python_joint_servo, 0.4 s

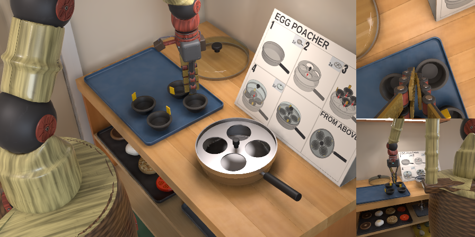R joints -38 34 29 84 0 32 46, 509 380 61, 0 0 -100, -13 -99 0, 2. Torso joints 367. Camera 64 -912 1125, 22 72 -65, 93 -36 -9
arm.servo_j([-0.670, 0.600, 0.498, 1.472, 0.004, 0.560, 0.796])
arm.gripper.move(0.002)
torso.move(0.367)

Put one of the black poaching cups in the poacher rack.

arm.servo_j([-0.668, 0.527, 0.476, 1.506, 0.003, 0.623, 0.812])
arm.gripper.move(0.000)
